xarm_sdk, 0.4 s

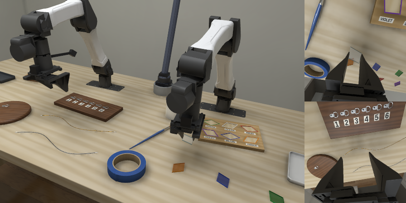R 397 -295 119, -3 5 -100, 6 100 5, 75. L 427 230 65, 2 2 -100, -6 100 1, 32. Camera 1075 344 497, -84 -31 -44, -37 93 4
right.set_servo_cartesian([397.0, -295.3, 118.7, 177.3, -2.0, 176.9])
right.set_gripper_position(850)
left.set_servo_cartesian([427.0, 230.0, 65.0, 179.2, 1.1, -176.4])
left.set_gripper_position(365)

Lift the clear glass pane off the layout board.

left.set_servo_cartesian([428.5, 139.5, 62.6, 178.9, 1.6, -192.3])
left.set_gripper_position(330)
